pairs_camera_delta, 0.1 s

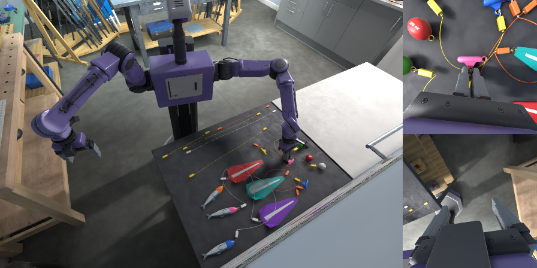R -466 90 748, -1 59 81, -97 18 -14, 94. L 473 129 1037, 19 78 59, -83 45 -33, 11. Base. Camera 934, 1 -59 -81

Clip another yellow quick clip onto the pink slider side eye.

R: position x=+0 y=+0 z=+0 | L: position x=+0 y=+0 z=+0 grip=+15 | base forward=+0 left=+0 turn_left=+0.0
